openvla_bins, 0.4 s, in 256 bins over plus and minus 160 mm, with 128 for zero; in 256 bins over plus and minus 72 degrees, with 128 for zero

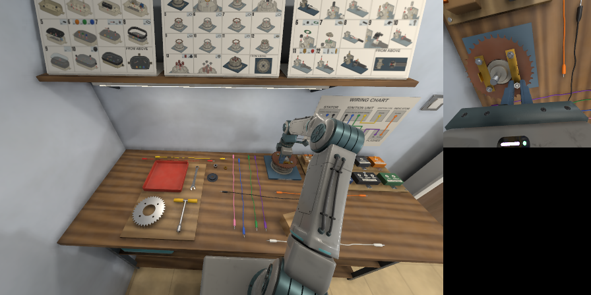R 342 73 913, 0 76 65, -15 65 -75, 12. Base. Head 2 41. Camera 760, 0 -75 -66

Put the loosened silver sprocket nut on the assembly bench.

127 128 128 128 65 73 0 128 128 128 128 128
